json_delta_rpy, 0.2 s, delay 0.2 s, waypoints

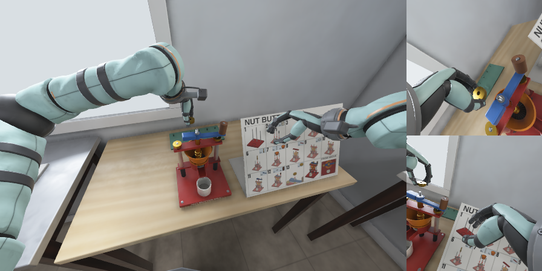R 469 -145 1108, 7 51 -86, 97 17 18, 26, tips 13 20 105, 20 59 105, 6 59 105. L 511 112 1116, 0 -6 -100, -100 -4 0, 20, tips 13 -21 104, 17 -56 105, 3 -51 105. Base. Head 8 33. Camera 156 12 1363, 75 11 -66, 13 -99 -2

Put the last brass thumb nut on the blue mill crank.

{"right": {"position": {"x": 0.6, "y": -0.2, "z": 0.0}, "rotation": {"roll": 0.2, "pitch": 0.3, "yaw": 0.7}, "thumb": {"thumb_x": 0.0, "thumb_y": 0.1, "thumb_z": 0.0}, "middle": {"middle_x": 0.0, "middle_y": -0.6, "middle_z": 0.0}}, "left": {"position": {"x": -18.8, "y": -24.8, "z": -4.0}, "rotation": {"roll": -0.4, "pitch": 0.0, "yaw": -1.5}, "grip": 0.06, "thumb": {"thumb_x": 1.9, "thumb_y": -19.7, "thumb_z": -6.0}, "index": {"index_x": 0.0, "index_y": 15.0, "index_z": -5.0}, "middle": {"middle_x": 0.0, "middle_y": 4.0, "middle_z": -1.0}}}
